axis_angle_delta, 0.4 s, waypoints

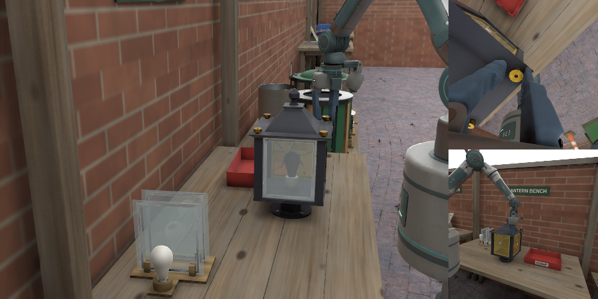R 425 -367 304, 0 0 -100, -85 -53 0, 32. Base. Camera 166 1273 684, 35 -89 -29, -93 -36 -1

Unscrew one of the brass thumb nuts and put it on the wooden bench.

position: -0.4 0.4 0.0; rotation: -0.01 -0.01 -1.00 21.2
base: 0.0 0.0 0.0
